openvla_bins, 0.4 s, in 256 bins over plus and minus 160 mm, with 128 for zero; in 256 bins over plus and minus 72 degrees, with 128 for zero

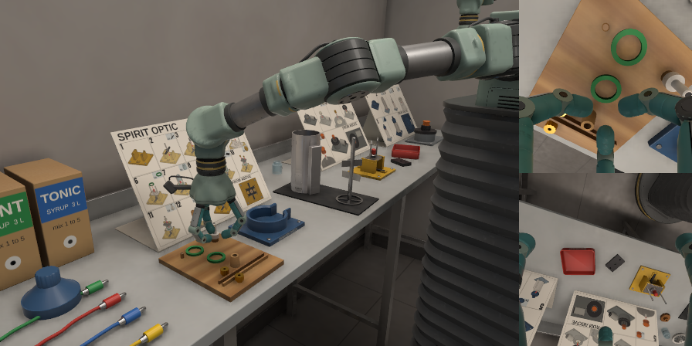R 737 -382 1401, 1 95 32, -79 20 -58, 142, tips 0 -82 147, 71 41 147, -71 41 147. L -96 139 827, 1 95 32, -45 -28 85, 28, tips 0 22 132, 19 -11 132, -19 -11 133. Base. Camera 458, -1 -95 -32

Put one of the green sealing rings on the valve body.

128 128 128 128 128 128 255 128 128 128 128 128 128 128 128 128 129 143 133 128 128 128 80 128 135 128 134 123 128 122 124 128 128 128 128
